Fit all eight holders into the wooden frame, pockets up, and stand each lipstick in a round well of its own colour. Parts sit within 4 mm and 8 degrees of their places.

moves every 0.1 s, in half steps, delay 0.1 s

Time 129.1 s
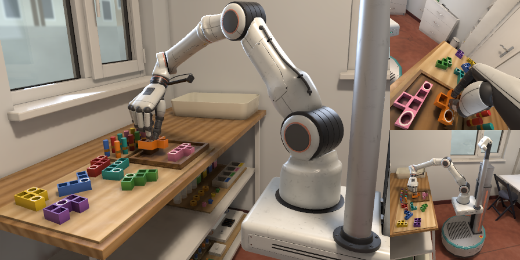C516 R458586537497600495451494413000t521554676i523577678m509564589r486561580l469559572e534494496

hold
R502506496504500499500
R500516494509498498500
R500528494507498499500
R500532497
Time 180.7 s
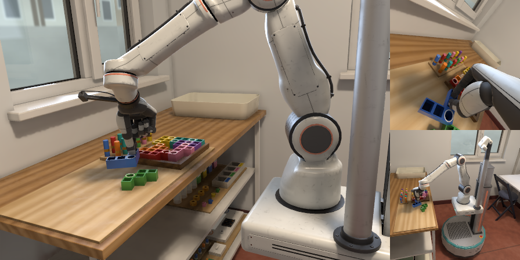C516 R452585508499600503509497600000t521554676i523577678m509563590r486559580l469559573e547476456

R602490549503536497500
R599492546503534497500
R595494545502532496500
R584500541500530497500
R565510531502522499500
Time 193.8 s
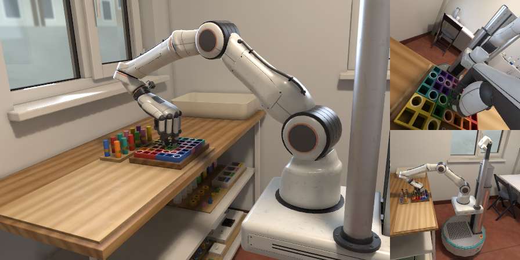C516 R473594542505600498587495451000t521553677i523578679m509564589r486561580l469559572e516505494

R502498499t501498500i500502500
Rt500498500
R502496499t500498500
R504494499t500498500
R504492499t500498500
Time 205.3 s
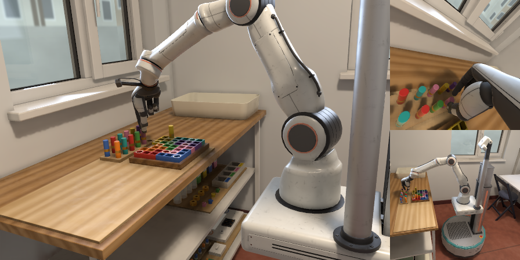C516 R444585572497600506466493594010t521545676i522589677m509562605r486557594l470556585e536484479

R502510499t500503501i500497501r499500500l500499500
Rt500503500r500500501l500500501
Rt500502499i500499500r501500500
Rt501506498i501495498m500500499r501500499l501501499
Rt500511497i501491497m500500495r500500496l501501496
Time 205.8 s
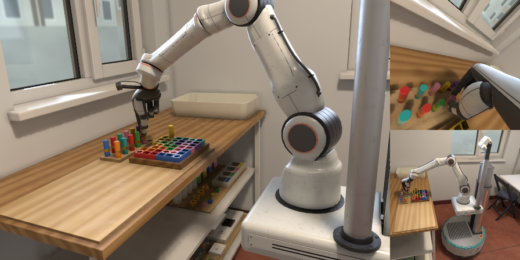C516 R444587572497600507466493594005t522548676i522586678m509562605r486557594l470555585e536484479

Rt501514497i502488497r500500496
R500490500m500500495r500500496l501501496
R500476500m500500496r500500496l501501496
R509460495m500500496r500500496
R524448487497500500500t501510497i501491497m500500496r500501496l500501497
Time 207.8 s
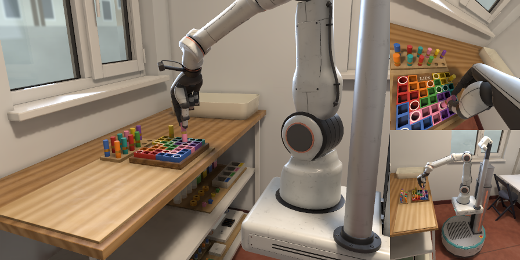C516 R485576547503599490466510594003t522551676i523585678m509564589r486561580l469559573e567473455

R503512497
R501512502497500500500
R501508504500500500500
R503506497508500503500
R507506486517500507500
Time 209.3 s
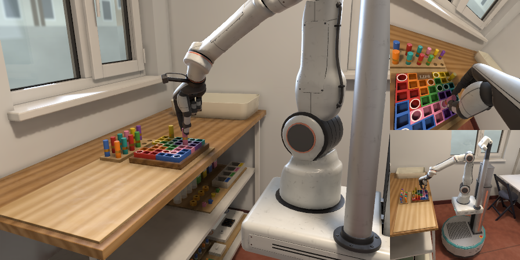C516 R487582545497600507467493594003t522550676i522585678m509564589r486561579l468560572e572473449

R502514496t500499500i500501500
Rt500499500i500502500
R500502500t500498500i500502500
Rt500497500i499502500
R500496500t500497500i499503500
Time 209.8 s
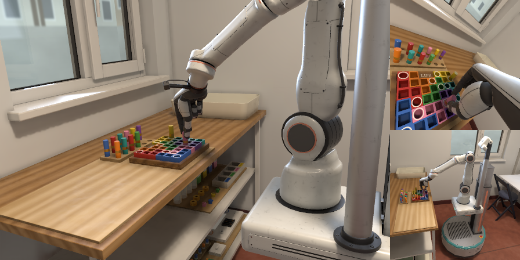C516 R487584544497600508467492594007t522547677i522588678m509564589r486561579l468560572e572473450

R500494500t500496500i500501500m500499506r500497504l500500503
R500486500r500496505l501497507
R500474500i500499500m500499511r500497509l502495506
R489464502500498500500t500495500i499503500r500500506l501498505
R466464506500494500500t500491500i499509500m500501506r500500504
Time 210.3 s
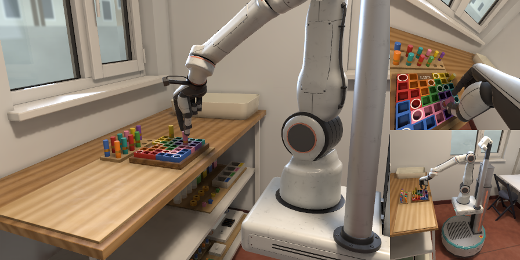C516 R486579544496600508466491594012t521543677i522590678m509562600r486557588l469556579e574473448

R440470510499490498500m500500503r500500503l501500502
R420480514499488498500m499500503r500499504l501500502
R405488516500486500500t500498500r500500503l500500502
R404492518498484501500m500500502r500500503l500500503
R401494517500484503500
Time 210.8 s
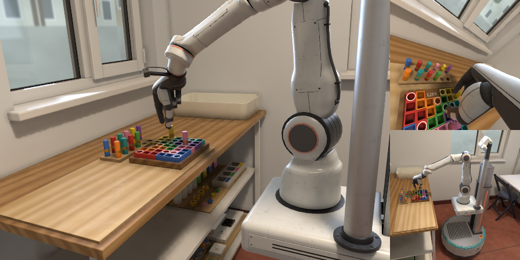C516 R463573548497600506455493589025t521535677i521599678m509562604r486557593l469556582e561474459

R402498519500486503500m500500501
R405502516500486503500l501499501
R411506517500486503500
R428512515501488504500
R451522511501492504500
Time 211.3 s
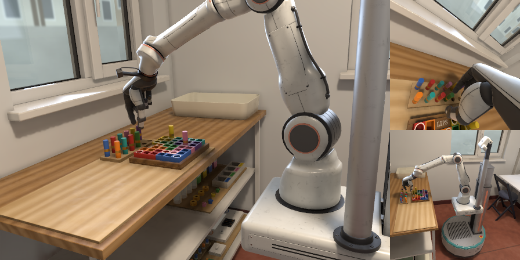C516 R439575553497600505444494583025t521534677i521599678m509562605r486557594l470555584e544479470

R474522504501496504500
R493510501
hold
hold
hold
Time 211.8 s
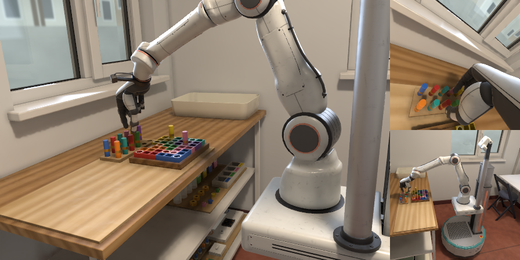C516 R435578553495600505442493581025t521534677i521599678m509562605r486557594l470555584e541480471

hold
R502510499t500502500i500496500
R502520499t500508500i500491500
R502524499t500512500i501486500
R502522499t500511500i500493499
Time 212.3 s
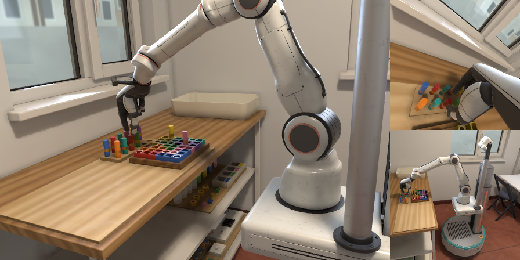C516 R435582553495600505443493582014t521541677i522591679m509562605r486557594l470555584e540481472

R503520500t500504500i500493499
R503516500t500503500
R502510499t500501499i500496499
R502508499t500506498i501492498m500500497r500501497l500501497
Rt501510497i502488497m500500495r500500496l501500496
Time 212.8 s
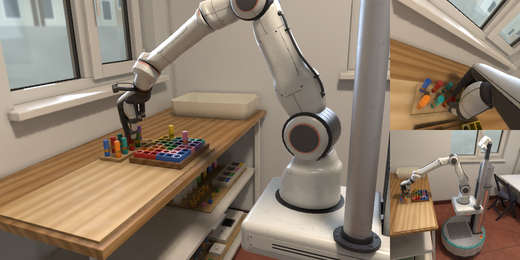C516 R435586553495600505443493582005t521547676i522584677m509562605r486557593l470555584e539481473

Rt501511497r500500496l501501496
Rm500500495r500500496l501501496
Rt501512497m500500496r500500496l501501496
R503498500m500500496r500500496
R503486500t501511497m500500496r499501496l500501497
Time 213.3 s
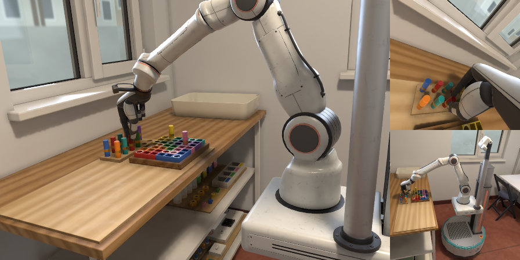C516 R435586553495600505443493582004t521548676i523583678m509563597r486557586l471557577e539481473

R502468499m500500496r499501496l500501497
R502444499m500500496r499501496l500501497
R503428495m500500496r500501496l500501497
R508416488497500497500
R511414477493500495500i501489496m500501497r500502498l500501499
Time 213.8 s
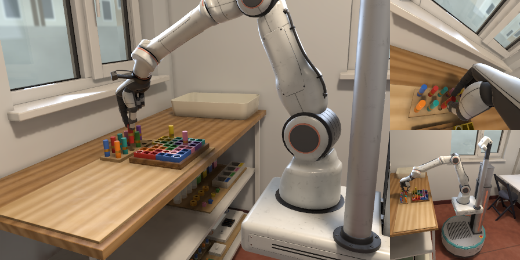C516 R436571552496600505443493582004t521548676i523583678m509563591r486558581l469559573e544479470

R523448453488500492500
R533494431485500489500
R535530427485500489500i502490497m500500499r499502499
R531546435485500489500
R523550456489500491500
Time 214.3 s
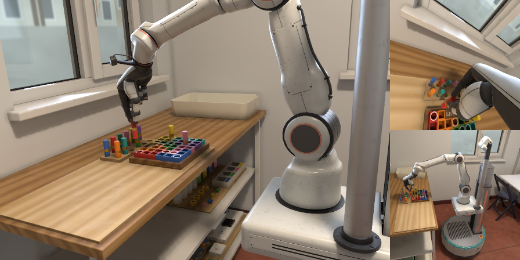C516 R443570536503600494443507582004t521548676i523583678m509564589r485561579l469559572e549476464

R515542474493500495500
R506522489
R503506497
R503500500499500498500
hold
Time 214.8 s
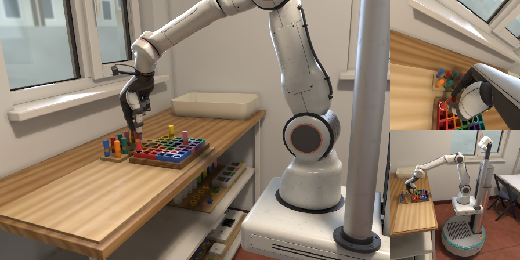C516 R445576532506599491443511581004t521548676i523583678m509564589r485561579l469559572e549477464

hold
R500502500
R498508501500500503500
R498510504
R500508506501500502500
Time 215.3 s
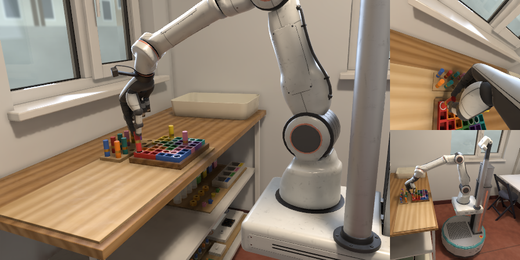C516 R444578533505599491443510581004t521548676i523583678m509564589r485561579l469559572e548477465

R505506496510500505500
R511504488515500511500t502511497
R509500486511500509500
hold
hold
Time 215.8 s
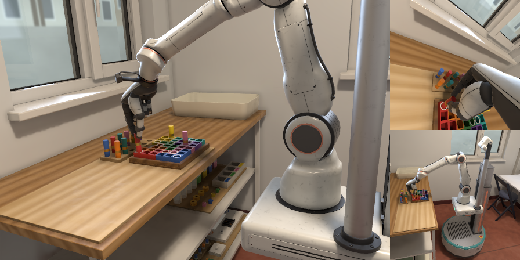C516 R445579532500600498443501582004t522548676i523583678m509564589r485561579l469559572e552476462

hold
R508508493511500506500
R512518487521500511500t502508498i501492498
R508518485514500509500t500503499i500497499
R503514495t500499500i500501500
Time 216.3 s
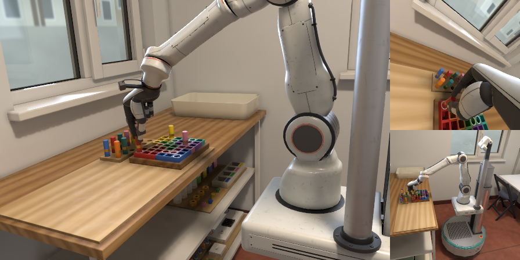C516 R446582530494600507443491582005t522548676i523583678m509564589r485561579l469559572e555475459

R502510499i500501500
Rt500498500i500502500
Rt500497500i500502500
R501498502i500502500
R501494502t500499500i500503500m500500503r500499502l500499502
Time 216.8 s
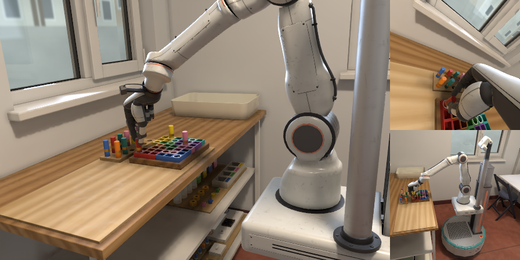C516 R446583530494600507443491582010t522544676i523586678m509564589r485561579l469559572e554475460

R503488500i499503500m500498507r500498506l501497504
R502476499m500496508r500498504l501497508
R497466503t500497500i499503500m500500507r500498508l501499505
R480462517t499492500i499508500m500501506r500500506l500500503
R462466536t499491501i499508500m499501506r500500505l501500502
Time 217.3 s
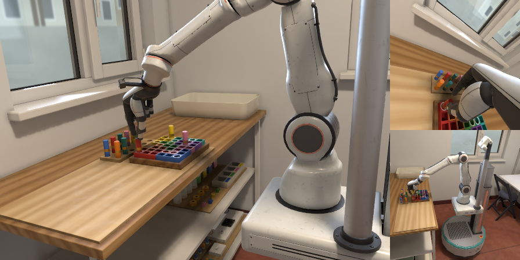C516 R444577532494600507443491582015t522541676i522592678m509562599r486558589l469556580e555475459

R446484550499500498500t500493500m499499505r500500503l501500502
R440502555499498498500m499500503r500500503l501500502
R452516545499498498500i500501500m500500503r500500502l500500502
R470520529r500499502l500500502
R488514513l500500502
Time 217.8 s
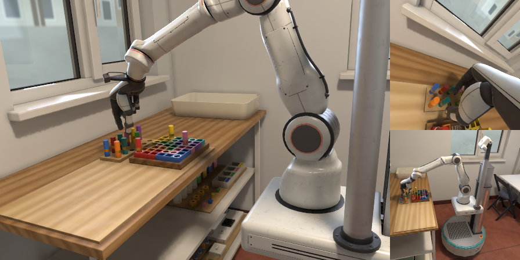C516 R431578543497600505442494581025t521534676i522599678m509562605r486558593l469556583e541480468

R498502504r500499501l501499502
hold
hold
R503510500t500502501i500497500
R502520499t500507501i500491500
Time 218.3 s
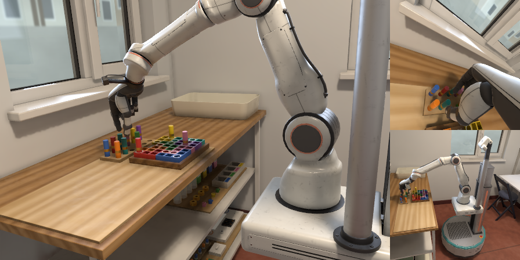C516 R430579544495600506442493581024t521534676i522598678m509562605r486557594l470555585e540480469

R502526499t500511500i500487500
R502522499i500492500
R503520500t500505499i500495499m500500499r500500499l500500499
R503516500t499500500i500497500m500501500r500501500l501500500
R503510500t500503500m500501500r500501500
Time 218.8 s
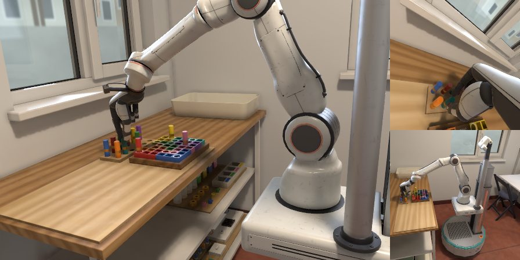C516 R430585544496600506442493581008t521545676i522586678m509562605r486557593l470555584e538481470

R503506500m500500501r500500501
Rt500502499i500497499m500499500r500499500
R502502499t500506499i501492498m500499497r500500498l500501498
R502500499t501508498i502490497m500499495r500500496l501500496
Rr500500496l501500496
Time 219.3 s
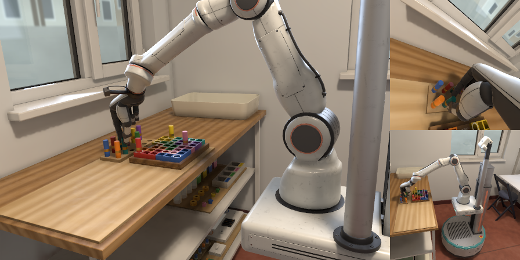C516 R430586544495600506442493581004t521547676i522583678m509562603r486557592l470556583e538481470

Rm500500495r500500496l501501496
R503490500t501509498m500500495r500500496l501501496
R503476500i501491497r500500496
R514462504498500501500t501509497m500500496r500501496l500501497
R533456508497500500500m500500496r500501496l500500497
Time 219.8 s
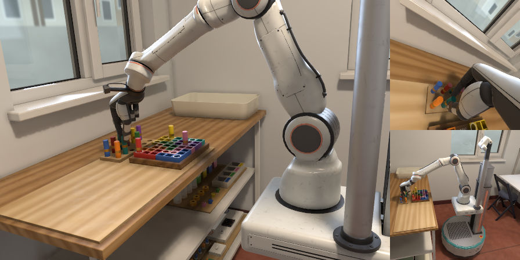C516 R431582544495600505442493581004t522547676i523582678m509562596r486557586l470557577e540480469

R557458517495500497500m500500496r500501496l500501497
R578468522493500495500t501511497i501490497m500500496r499501496l500501497
R594478529493500495500m500501496
R600482529493502495500t501512497r499502498l500501498
R596486528492502494500m500502498l500501499
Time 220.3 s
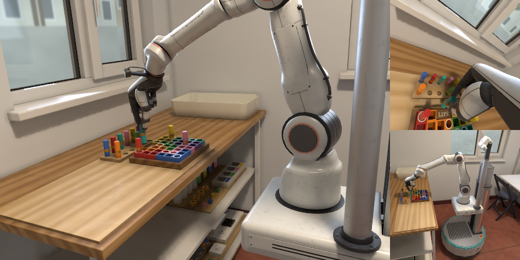C516 R453575550498600501442498582004t522547676i522582678m509563590r486558581l469558573e553476465

R599486528492500494500
R599490528493500492500t501511497i502489496r500502499
R599492528493500492500
R595496526493500492500
R589500526492500494500
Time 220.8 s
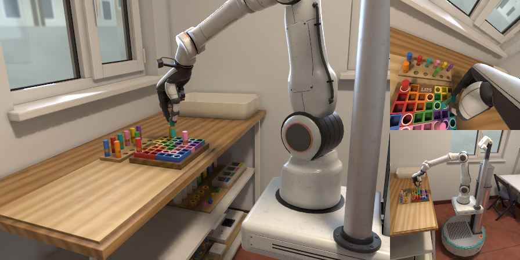C516 R479572557503600494443506582005t522547676i523582678m509564589r486561580l469559572e562474461

R572508522495502494500
R551520516496502495500
R528520508
hold
R503500500
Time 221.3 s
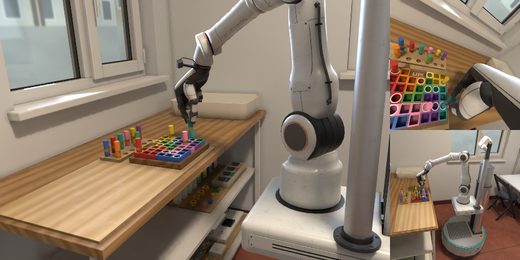C516 R491576561505599491443510582005t522547676i523582678m509564589r486561580l469559572e564474461

hold
hold
R500506500500500497500
R498512501499500496500
R497512503
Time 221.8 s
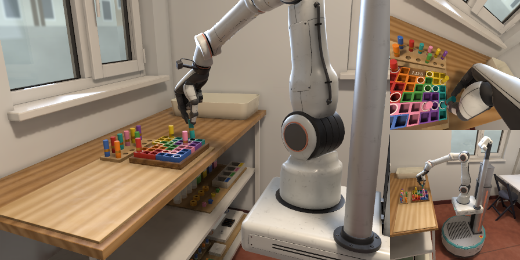C516 R491577561507599491444512582005t522547676i523582678m509564589r486561580l469559572e563474462

R497506503
R503504495508500506500
R509504486515500511500
R508502488512500508500
hold
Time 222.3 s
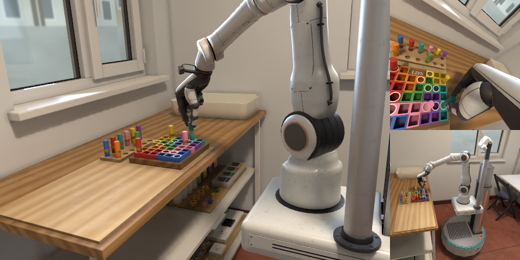C516 R491579560502600498443503582005t522547676i523582678m509564589r486561580l469559572e565473458

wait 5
R500500500
hold
hold
hold
R506508492509500508500
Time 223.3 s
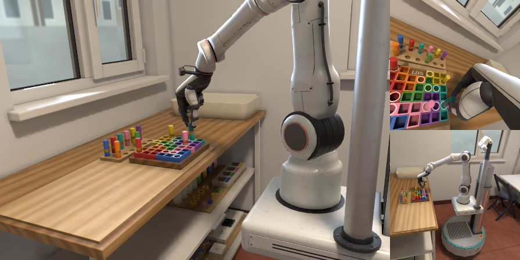C516 R491579560502600498443503582005t522547676i523582678m509564589r486561580l469559572e565474458

R511516485516500515500t501509498i501492498
R511518488512500511500t500503499i500497499
R505514496t500499500i500501500
R502510499t500498500i500501500
Rt500498500i500502500
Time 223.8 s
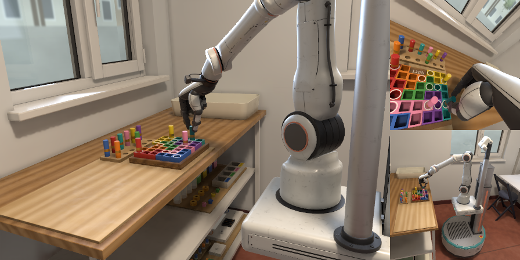C516 R492583558496600505443493582007t522546676i523584678m509564589r486561580l469559572e568473454

Rt500498500i500502500
R500498500
R500494500i499503500m500500503r500499502l500499502
R500490500i499503500m500498509r500498506l501496504
R500478500i499503500m500499506r500498505l500499506
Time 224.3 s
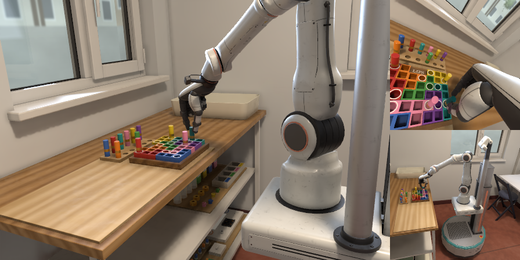C516 R492583558496600505443493582010t521544676i522587678m509564591r486560581l469559573e568473454

R497468500t500498500i499503500m499499510r500498509l501499504
R474464501t500492500i499508500m499499508l501500502
R447466504t500491500i500509500r500499507l501498506
R420476506m500500503r500500503
R407486507i500503500m500500502r500500503
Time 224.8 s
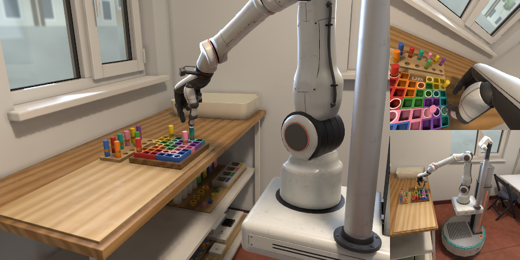C516 R484574559496600505443493582022t521536676i522597678m509561604r486557592l470555581e566473456

R397492507501498502500r500500501l500500502
R397494507
R399498506
R402500506
R406506505
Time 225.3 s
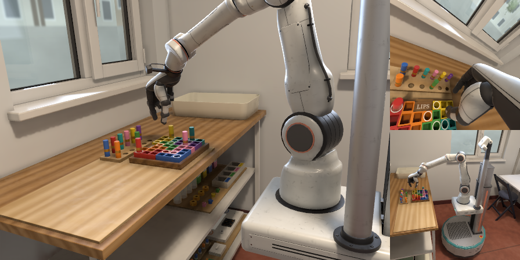C516 R457573561496600505443494582024t521535676i522599678m509561605r486557594l469555585e551477469

R415512506
R440520504
R464524502
R487514501
hold
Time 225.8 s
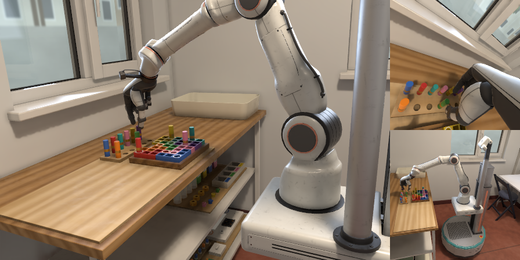C516 R439578563496600505443494582024t521535676i522599678m509561605r486557594l469555585e541481475

R503498500
hold
hold
hold
hold
R504498499
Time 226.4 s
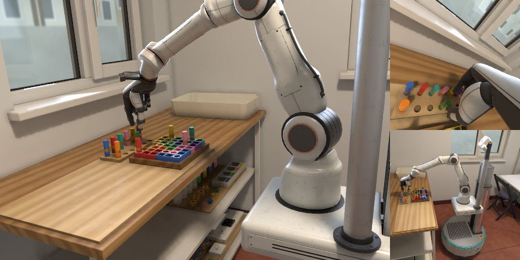C516 R439578563495600506443493582024t521535676i522599678m509561605r486557594l469555585e541481475

hold
hold
hold
R502508499t500505500i499495500
R502518499t500510500i500489500
R502524499t500511500i500488500
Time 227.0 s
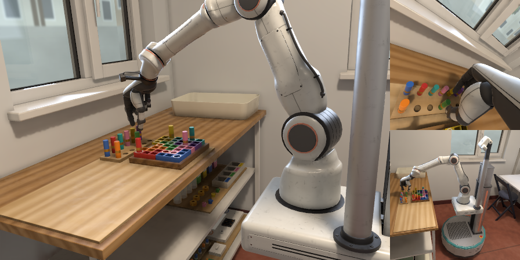C516 R440580563495600505443493582021t521537676i521597678m509561605r486557594l469555585e541481475

R502522499t500510501i500494500
R502520499t500502500i500495500
R502518499t500503500
R503512500t500502499i501495499m500500499
R503506500t501507498i502491497m500500496r500500497l501501497
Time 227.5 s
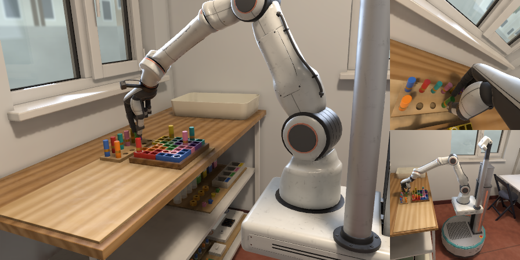C516 R439586563495600505443493582006t521547677i522586679m509561606r486557594l469555585e539482476

R502502499t501511497i502488496m500499495r500500496l501501496
Rt501510497i501490497m500500495r500500496l502501496
R502500499t501511497i501490497m500500495r500500496l501501496
Rm500500495r500500496
Ri502489497m500500496r500500496l500501497
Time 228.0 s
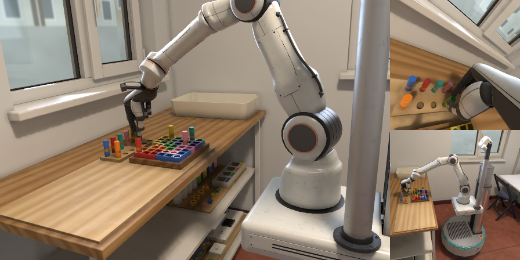C516 R439586563495600506443493582003t521548676i522584678m509562599r486557588l470557579e539482476

R503498500m500500496r500501496l500501497
R503486500t501511497m500500496r500501496l500501497
R504472499
R514456495497500500500m500501496r499501496l500501497
R532452491495500497500
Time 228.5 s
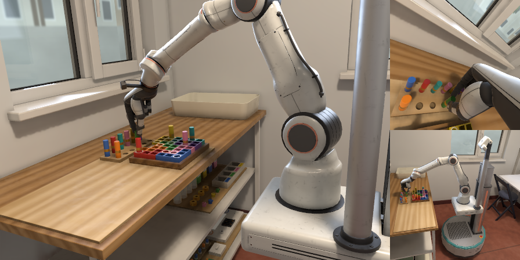C516 R440582562495600505443493582003t521548676i523583678m509562593r486558583l470558575e541481475

R555456487493500495500
R574464481491500492500m500501498r500502499l500501499
R582472476488500492500
R582478476486500491500
R579488478486500491500
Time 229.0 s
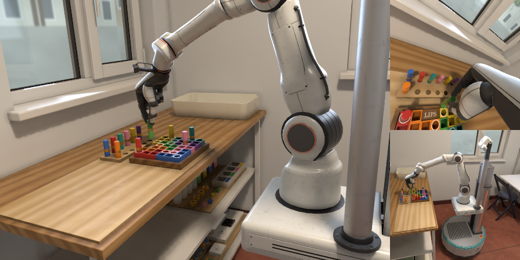C516 R457573557500600498443502582004t521548676i523583678m509564589r486560580l469560572e554476467

R572498479489500491500
R549516486492500494500
R527526492
R513520497497500497500
R504506499499500496500
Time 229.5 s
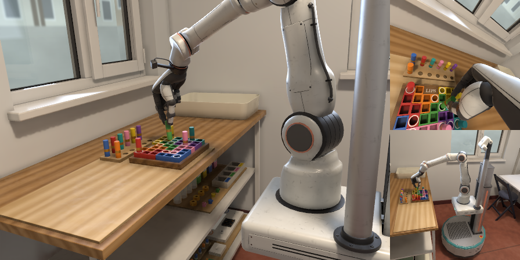C516 R471576553504600491443510582004t521548676i523583678m509564589r486560580l469560572e558475464

hold
hold
hold
hold
R501504502
R500508503
